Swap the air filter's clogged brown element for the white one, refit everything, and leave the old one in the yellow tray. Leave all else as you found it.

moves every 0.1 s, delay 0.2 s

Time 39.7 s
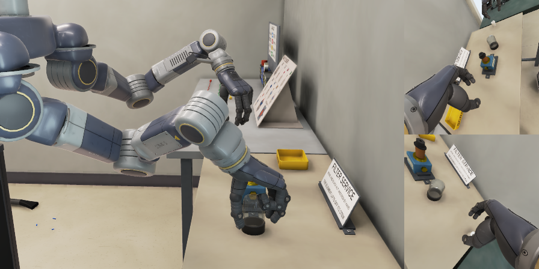C516 R522592421500600501593500536052t515513624i524580625m506580625r490540566l479539560e464575465 L522576544500600500447500585043t515483625i524426625m506424625r490460566l478461560e448563589

R497522481499506500500e497510495 L506502466500519500500t500491498i500505499m500505499r500500499
R498520492e494510498 L506502466500519499500t499503501i500498501m500499501r500500501
R499514498 L506503466500519499500r500500501
L506503466500519500500
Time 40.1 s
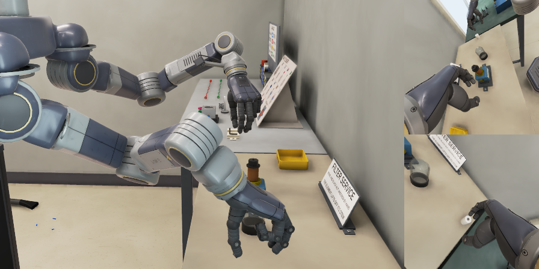C516 R521600411500600500596500527052t515513624i524580625m506580625r490540566l479539560e464578463 L525578529500600500474500597032t515476623i524429625m506429625r490460566l479461559e459561583

L506502466500519500500i500499500
L507502466500518500500
L506504466500518500500
L506506467500518500500e523490472
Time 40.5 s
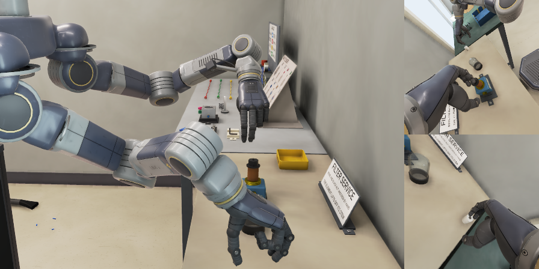C516 R521602411500600500596500527052t515513624i524580625m506580625r490540566l479539560e463579463 L528579514500600500503500600039t515480625i523426626m506427625r490460566l479461559e470558572

L505510474499515500500
L502514484499509500500
L499513493500504499500
L499506498
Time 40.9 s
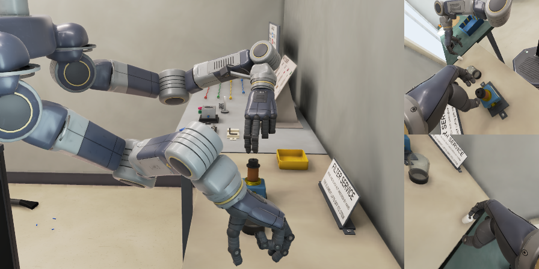C516 R521602411500600500596500527052t515513624i524580625m506580625r490540566l479539560e463579463 L531584503499600500524500597039t515480625i523426626m506427625r490460566l479461559e477556563

hold
hold
hold
L499505500t501496499i500503499m500502499r500500499
L499511501t501491498i500505499m500504499r500500498l500500499
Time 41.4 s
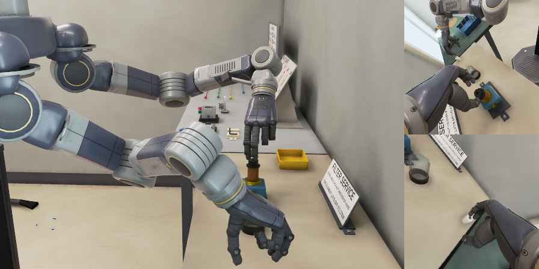C516 R521602411500600500596500527052t515513624i524580625m506580625r490540566l479539560e463579463 L531586503500600500525500597039t515480625i523426626m506427625r490460566l479461559e477557563

L499514501t500496500i500502500m500501500r499500500l499500500
L499512500t500502501r500500501l500500501
L498507499r500500501
Li500499500
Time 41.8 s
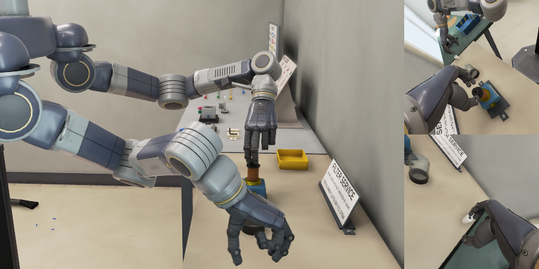C516 R521602411500600500596500527052t515513624i524580625m506580625r490540566l479539560e463579463 L531590503500600500525500597031t515474624i523429625m506429625r490460566l478461559e476560562

hold
Lt500495500i500504500m500504500
Lt500487500i500512500m500511500
Lt500487500i500512500m500512500
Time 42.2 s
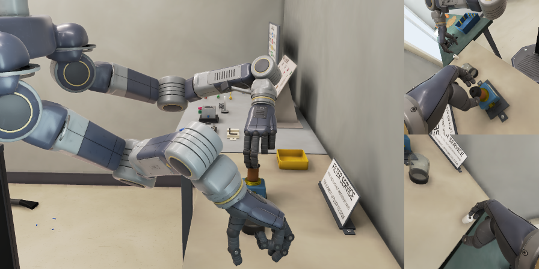C516 R521602411500600500596500527052t515513624i524580625m506580625r490540566l479539560e463579463 L531592503500600500525500597029t515475625i523431625m506431625r490460566l479461560e476561563

Lt500498499i500503500m500502500
Lt501487495i499502498m500501498r500500499l500500499
Lt503471487i498510495m500509494r500500497l500500497
Lt506458478i497518492m499516491
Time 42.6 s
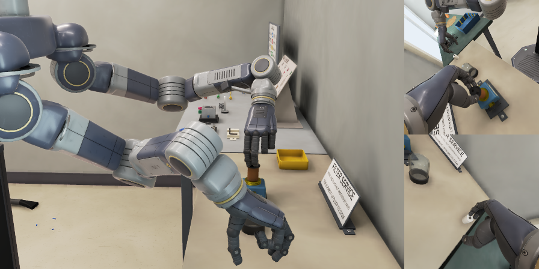C516 R521602411500600500596500527052t515513624i524580625m506580625r490540566l479539560e463579463 L531592503500600500525500597019t515471625i523437625m506437625r490460566l479461560e476561563

Lr500500497l501499497
L498498497500499500500t506459479i497521492m499518492r500500497
L498498497500491500500r500500497l501499498
L499498497500480500500i498521491r500500497l500500498e490506512
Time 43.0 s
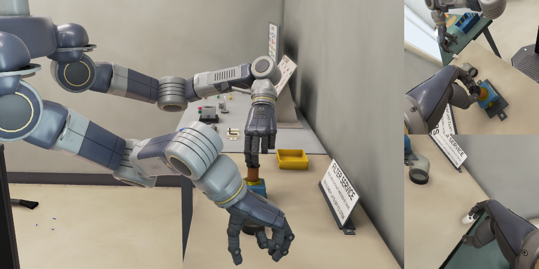C516 R521602412500600500596500527052t515513624i524580625m506580625r490540566l479539560e463579463 L531592504500600500524500597015t514468624i522437625m505438624r490460562l479460556e476561563

L499499498500465500500t507459478i499521491r500500497l500500498
L499499498500452500500
L499499498500446500500t506459478m500516491r500499498l500499498
L498499497500446500500e481525505
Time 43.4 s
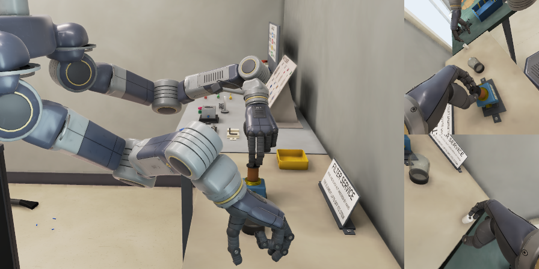C516 R521602411500600500596500527052t515513624i524580625m506580625r490540566l479539560e463579463 L531592504500600501476499597015t515468624i523438625m505439624r490460559l479460553e469566570

R499500499 L498499498500446499500e489528492
L499499498500446500500m500517491r499499499l500499499
L499499498500446500500
L499499498500445500500t506465483i497517493m499516492
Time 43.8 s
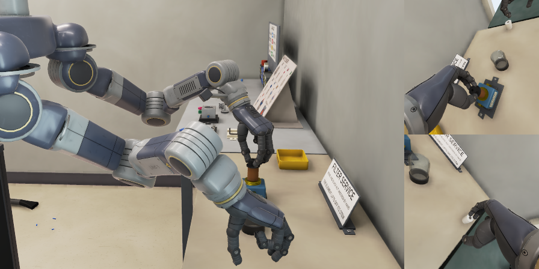C516 R521602411500600500596500527052t515513624i524580625m506580625r490540566l479539560e463579463 L531592503499600500414499551015t513468624i524438625m506438624r490459557l478459552e463575570

L499499498500444500500t503484495i499507498m499507497
L499499498500444500500t501500500i500501500m499501500r501501501l500501500
L499499499501451499500i500501500e524492464
L499499499501461500500
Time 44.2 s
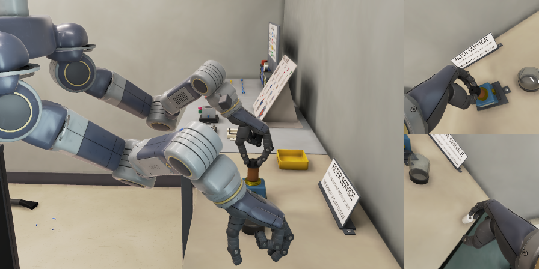C516 R521602411500600500596500527052t515513624i524580625m506580625r490540566l479539560e463579463 L531592503500600499407500463018t512470624i524438625m507436624r490459557l478459551e472575558

L499499498501468500500t504494499i499501500m500501500r499500508l501502508e521472485
L498500498500468501500t505484496i498505498m500505498r499500506l501502506e527440498
L498500500500461501500t505475491i498511496m499512495r499499502l501500502e528420494
L498499501500456501500t503475490i498513495m499514494r500500498e522425480
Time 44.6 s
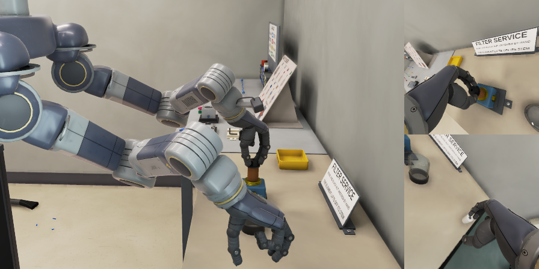C516 R521602411500600500596500527052t515513624i524580625m506580625r490540566l479539560e463579463 L531592502500600500431500427017t514467624i524437625m507434625r490460563l479461557e481562551

L498498501500461500500t500490497i499505499m500506498r500500499l500500499e513448476
Re500501499 L498498501500472500500t499502500i500499500m500499500r500501501l500501501e506467480
L497498501500491500500t499503500i500497500m500497500e502474491
L497499501500511500500t499504500i500496500m500496500e497473506
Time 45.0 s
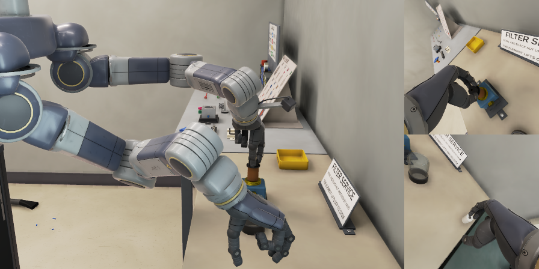C516 R521602411500600500596500527052t515513624i524580625m506580625r490540566l479539560e463579463 L531592503500600500480500402017t515468624i524437625m507434625r490460562l479461556e487537543

L498499501499531500500t499504500i500496500m500496500e493472518
L499499501499546501500t499503500m500499500
L499500500500553501500t500503500i500497500
L499500500500554500500t500503500r500500502l500500502
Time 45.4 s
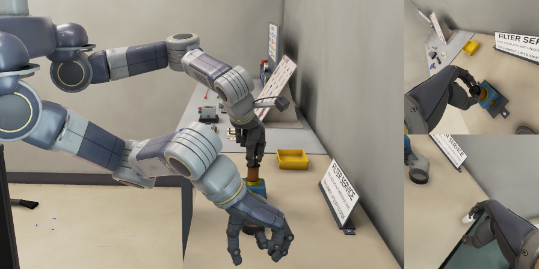C516 R521602411500600500596500527052t515513624i524580625m506580625r490540566l479539560e463579462 L531591503500600500443500418026t514472624i524432625m507430625r490460563l479461557e484527551

L499499500499554499500t501503500e474498548
L499498499499554500500
L499498499500551500500t501501501m500499501r500499501l501500501e472503539
L499499500499547499500
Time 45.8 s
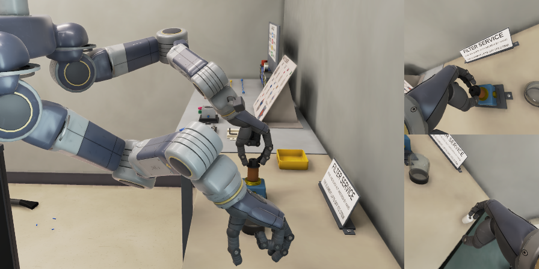C516 R521602411500600500596500527052t515513624i524580625m506580625r490540566l479539560e463579462 L531592503499600500401499485030t515476624i524430625m507431625r490460565l478461559e474526571

L500499500499543500500
L501499500499539500500e487513515
L500499499499537499500
L500499499499537499500
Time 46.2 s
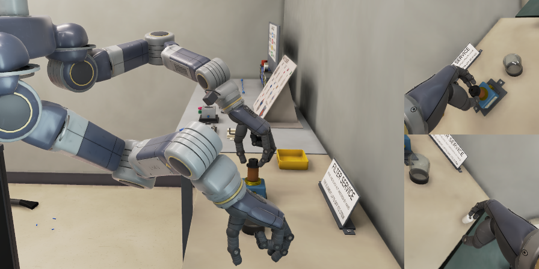C516 R521602411500600500596500527052t515513624i524580625m506580625r490540566l479539560e463579462 L530592503499600501412499548031t515476625i524430625m507430626r490460566l479461559e465529581

L500499499500538500500
L499499499500539500500e508547490
L498500499500543500500t500494500i499504501m500506500
L498501500500548500500
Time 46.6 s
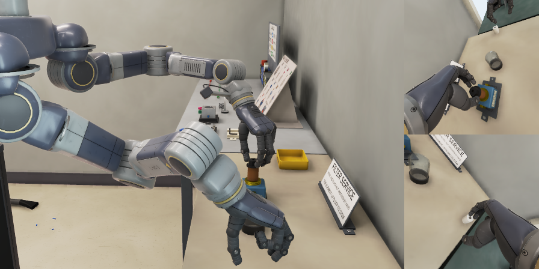C516 R521602411500600500596500527052t515513624i524580625m506580625r490540566l479539560e463579462 L531591503500600500451500587031t515476625i524430625m507430626r490460566l479461559e466544581

L499500499500545499500t500494500i500505500m500506500
L499499499500535499500t500496499i500503499m500502499
L499499499500518499500t501485495i499507498m499506497r500500498l500499499
L499499499501497499500t502474490i498511496m499511494r500500497l500500497
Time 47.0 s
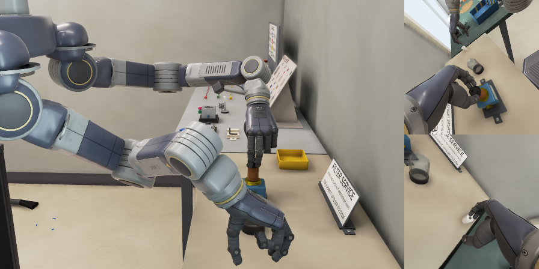C516 R521602411500600500596500527052t515513624i524580625m506580625r490540566l479539560e463579462 L531592503499600499511501599021t516472625i524436625m507436626r490460566l479461559e474550571

L499499498501477500500t502470487i498512495m499513494r500500497l501500497
L499498498501461500500t502469486i498512495m500514494r500500497l501500497e480498525
L499498498501453499500t503467484i498513495m500515493r500500497
L499498498500454499500t502468485r500500497l500500498e482484522
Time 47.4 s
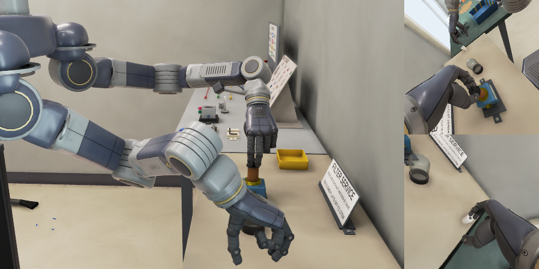C516 R521602412500600500596500527052t515513624i524580625m506580625r490540566l479539560e463579462 L531592504499600500484500599015t517468624i523439624m506437624r490460562l479461556e470550576

L500498498500457499500t502470487i499512496m499514494r500500497l500500498
L499498498500460499500t501473488i499511496m498513494l500499498
L499498498500461500500t501475490i499509497m499512495r500499497l500499498e502486499
L500498498500460500500t500480492i499507498m499510496
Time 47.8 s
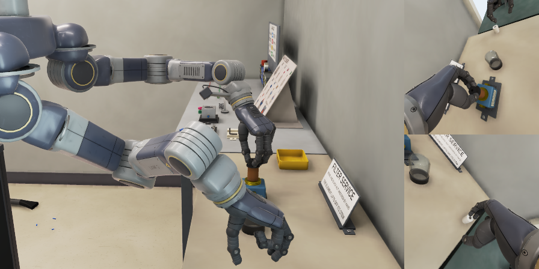C516 R521602411500600500596500527052t515513624i524580625m506580625r490540566l479539560e463579462 L530592503500600500423500564015t517468624i523439624m506437624r490460559l479460553e464542583

L500498499500458500500t500482493i499506498m500509496l500499499
L499498499500456500500t500482494i499505499m500508497r500499499l500499499e520490480
L499499499500452500500i499506498m500509496l500499499
L499498499500448500500t501480493i499507498m500510496r499498499e530494462
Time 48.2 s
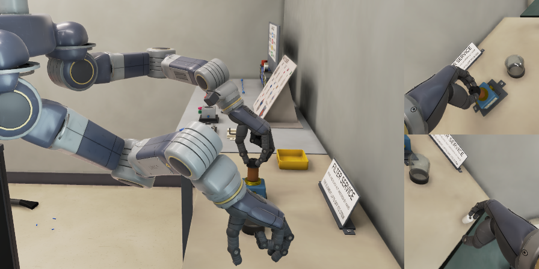C516 R521602412500600500596500527052t515513624i524580625m506580625r490540566l479539560e463579462 L531592503500600500401500515016t516468624i523439624m506437625r490459557l478459551e469538578

L499498499500446500500
L499499500501445500500t501477492i498510497m499513495e529502451
L499499500501445501500e524495449
L498499500501445501500e519479450
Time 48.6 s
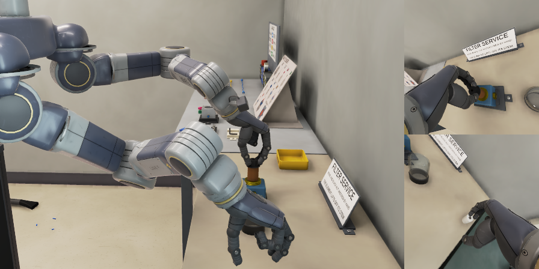C516 R521602411500600500596500527052t515513624i524580625m506580625r490540566l479539560e463579462 L531592503501600499420500440016t516468624i523439624m506437625r490457556l478458551e481538561

L497499500501451501500t501487496i499505498m500507497e513474455
L497499500500464500500t500499500i500501500m501501500e507479467
L497498500500478500500t499502500i500499500m500499500e503487480
Lt499503500i500498500m500498500
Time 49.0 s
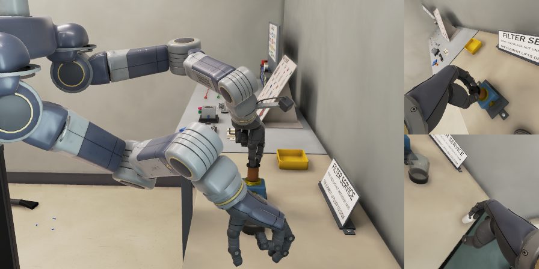C516 R521602411500600500596500527052t515513624i524580625m506580625r490540566l479539560e463579462 L531592503500600501477501403017t516469624i523438625m506436625r489457556l478458551e487529543

L498500499499498500500t500503499i500497499m500497499
Lt500505500i500496500m500495500r500501502l500501501
L499500500i500495500r500502504l500501504
Li500495501m500498501r501503505l500501503
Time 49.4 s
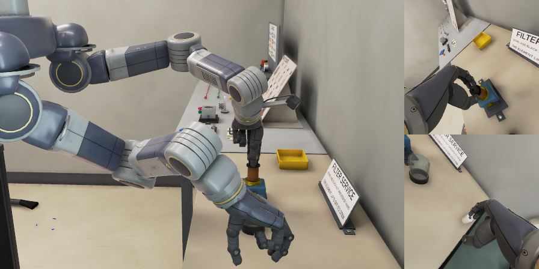C516 R521602411500600500596500527052t515513624i524580625m506580625r490540566l479539560e463579462 L531591503500600500485500401025t516473624i524434625m506432625r490457556l478459551e487527541

Lt499502500i500498500r500501506l501501505
L499500501l501500503
L499500502i500501500r500499503l500500503
Lr500500502l500500502
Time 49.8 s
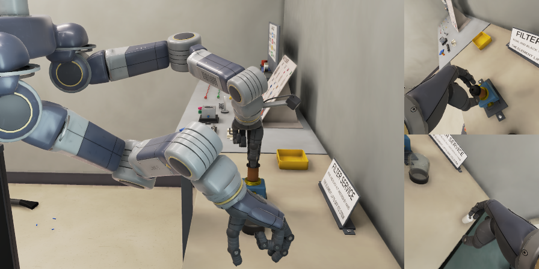C516 R521602411500600500596500527052t515513624i524580625m506580625r490540566l479539560e463579462 L531591503500600500485500401031t515476624i524430625m506430626r490460563l478460557e487527541

Lr500500502
hold
L499499500500501500500l501500501
L499499500500508500500e498488501
L499499500500518500500l500501501e495481507
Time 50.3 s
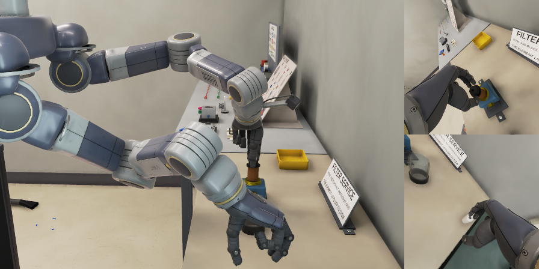C516 R521602411500600500596500527052t515513624i524580625m506580625r490540566l479539560e463579462 L531592503500600500485500401031t515476624i524430625m506430626r490459566l478460559e487527542

L498499500500533500500
L498499500500546500500
L499499501500552500500l501500500
L499499501500554500500e479493545
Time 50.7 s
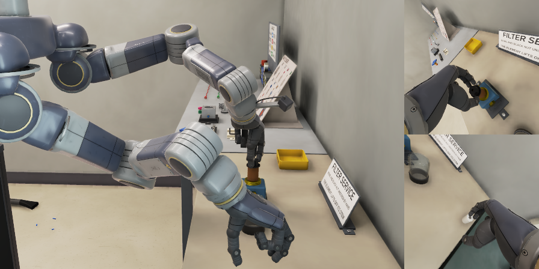C516 R521602411500600500596500527052t515513624i524580625m506580625r490540566l479539560e463579462 L531592503500600500450500413031t515476624i524430625m506430626r490459566l478461560e483521550

L498499500500554500500
L498499500499553500500e472501545
L499500500499549500500
L500499500499545500500e477506530
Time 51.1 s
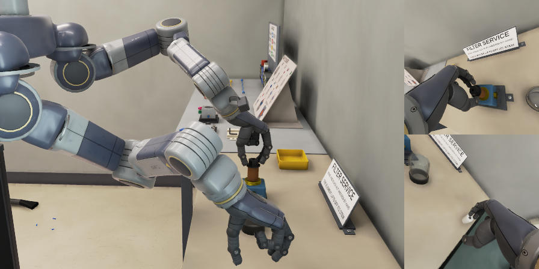C516 R521602411500600500596500527052t515513624i524580625m506580625r490540566l479539560e463579462 L530592503499600501403499476031t515476624i524430625m506430626r490459566l479461560e473519570

L500499500499541500500
L500499500499538499500
L500499500499536499500
L500499500500535500500
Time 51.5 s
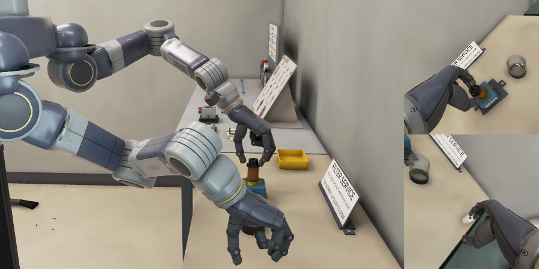C516 R521602411500600500596500527052t515513624i524580625m506580625r490540566l479539560e463579462 L530591503500600500412500547031t515476624i524430625m506430626r490459566l479461560e465523581

L500499500500536500500e502541503
L499500499500537499500e506554496
L499500499500541499500t500496500i500504500m500506499e513557484
L499501500501547500500e521542472
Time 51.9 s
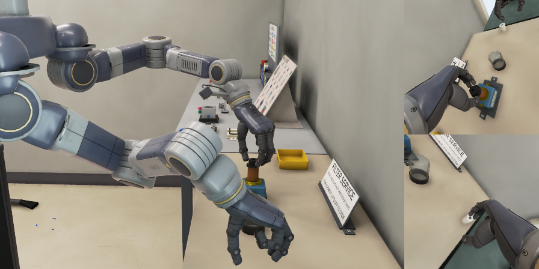C516 R521602411500600500596500527052t515513624i524580625m506580625r490540566l479539560e463579462 L531591504500600499448500585031t515476624i524430625m506430626r490459566l479461560e465541582

L499501500501547500500t500496500i500504500m500505500
L499499498500537499500t500496500i500504500m500504500
L498499499500520499500i500504500m500499500
L498499500501499500500t500499500i500501500m501500500
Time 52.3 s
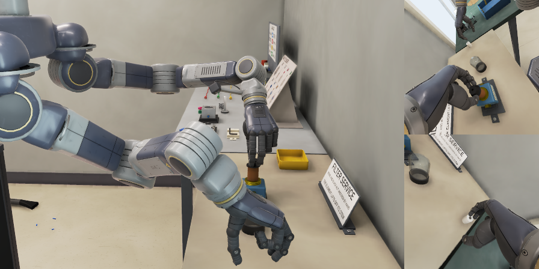C516 R521602411500600500596500527052t515513624i524580625m506580625r490540566l479539560e463579462 L531592504500600499503501600022t515472624i524435625m506436625r490459566l479461560e473552571

L498499500501480500500t501487496i499505498m500506497r500500499l500500499e490497514
L499500501501463500500t503472489i498513495m499515494r500500497l500500497
L499499500500453500500t504467485i498516494m499517492
L499499500500453499500t505466483i497517493m499519491r500500497l501500497
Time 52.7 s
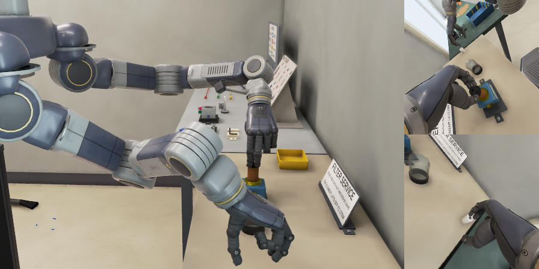C516 R521602411500600500596500527052t515513624i524580625m506580625r490540566l479539560e463579462 L531592504500600500484499599016t515469623i524438625m506437625r490459565l479461558e469551576

L499499500500457499500t505467485m499518492r500500497e488482515
L499499499500459500500t504469486i497515494m499517492l501499498e495482508
L499499499500459500500t504472488i498514495m499516493r500500497l500499498
L499499500500459500500t503478492i498510497m499512495l500500498
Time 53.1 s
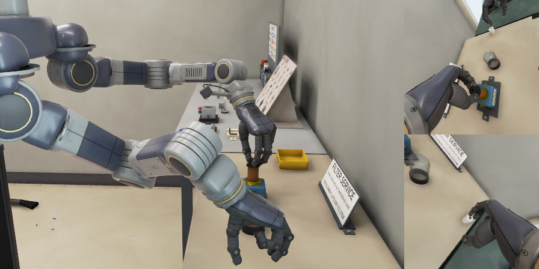C516 R521602411500600500596500527052t515513624i524580625m506580625r490540566l479539560e463579462 L531592504500600500432500574015t515468623i523438625m506437625r490459561l479461555e464545583

L499499500500457500500t503481493i498509497m499511496r500499497l500500498
L499499500500454500500t502484494i498509497m500510496l500499498
L500499500500450500500t501486495i498508497m500509496r500499498
L500499500500447500500r500499498l500499499e531495461
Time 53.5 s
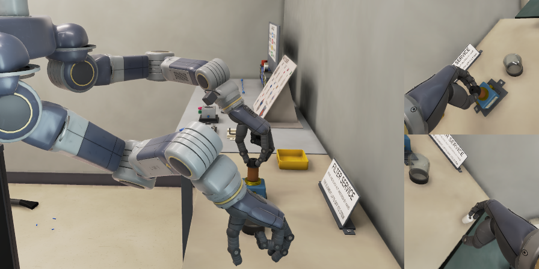C516 R521602411500600500596500527052t515513624i524580625m506580625r490540566l479539560e463579462 L530591504500600500401500511016t516468623i524437625m506438625r490459558l479460552e469541578

L500499500500446500500t501482494i498510497m500510496l500499499
L499499500500445500500t502476491i498512496m500512495r499499499e527500453
L498499500500445501500t502472488i498513495m500513494e524487452
L498500500501446501500t502474490i498512496m500512495e518471452
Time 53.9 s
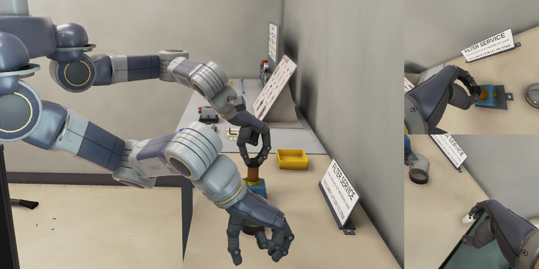C516 R521602411500600500596500527052t515513624i524580625m506580625r490540566l479539560e463579462 L531592503500600500417500445016t516469623i523438625m506439624r490458556l478458551e482541560

L498499501501454500500t501487496i499506498m500506497e511470461
L498499501500467500500t500501500i500499500m499500500r501500500e506479471
L499499501500487500500t500502500i500498500m500499500
L499499501500507500500t500503500i500497500m500497500e498491503
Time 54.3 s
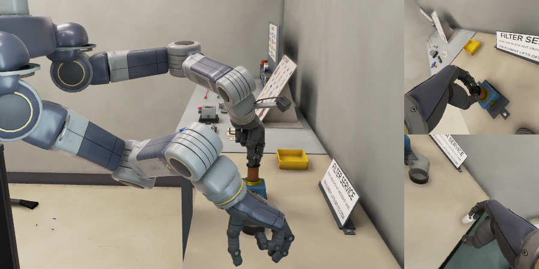C516 R521602411500600500596500527052t515513624i524580625m506580625r490540566l479539560e463579462 L531591503500600500475500403016t516469624i524438625m506438625r490458556l478458551e487529543

L499499501499527500500t500503500i500497500m500496500
L499499500499544500500t500503500i500497500m500496500e489487531
L499499500500552500500t500503500
L498499500500554500500t500502500i500498500m500498500r499501502l500501502e479490545
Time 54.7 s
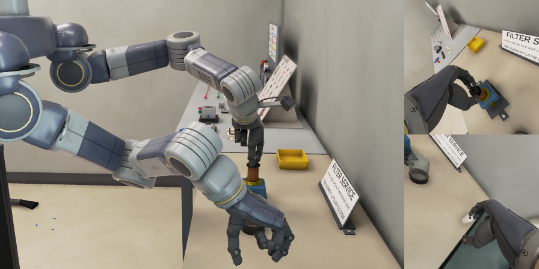C516 R521602411500600500596500527052t515513624i524580625m506580625r490540566l479539560e463579462 L531591504500600500456500410024t515473624i524434625m506434625r491458556l478458551e484525550

L498499500499554500500i500498500m500498500r499501504l500501503e475493546
L499500500499554500500r500501503l501503504
L499499500499551499500t500501501i500498501r500501506l501501505e472504540
L499499500499547499500
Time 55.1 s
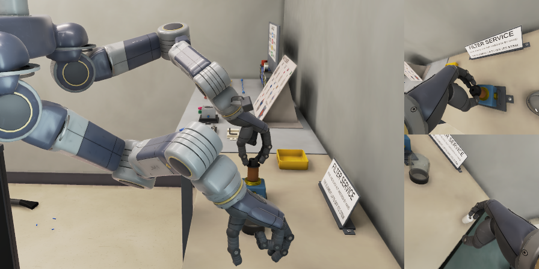C516 R521602411500600500596500527052t515513624i524580625m506580625r490540566l479539560e463579462 L531591504499600500405499470029t515475624i524432625m506431625r490459559l478459553e474522569

L499499499500544500500m501499500r500500504l500500503
L500499499499540500500r500500502e486512517
L501499500499536499500r500500502l500500502
L500499500499535499500
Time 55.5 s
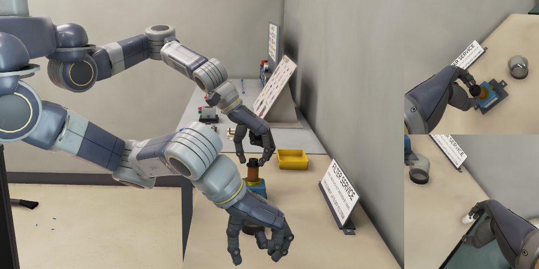C516 R521602411500600500596500527052t515513624i524580625m506580625r490540566l479539560e463579462 L530591504499600501408499538031t515476625i524430626m506430625r490460565l478461558e465525581

L499499500500536500500
L499499500500537500500e506545496
L500499499500539500500t500494500i500506500m500504501e512554486
L499501499501545500500e519547474
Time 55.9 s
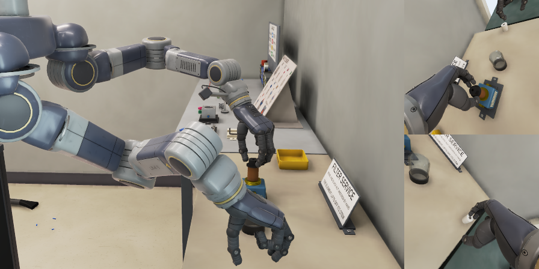C516 R521602411500600500596500527052t515513624i524580625m506580625r490540566l479539560e463579462 L531591504500600500440500580032t515476625i524430626m507430625r490460566l478461560e465539583

L498501499501549499500t500494500i500507500m500505500
L498500499500540499500t500499499i500502499m500502499
L498499499500524500500t501487496i499507498m499508497r500500499l501500499
L498499500500503500500t503472489i498513495m499514494r500500497l501500497e504495497
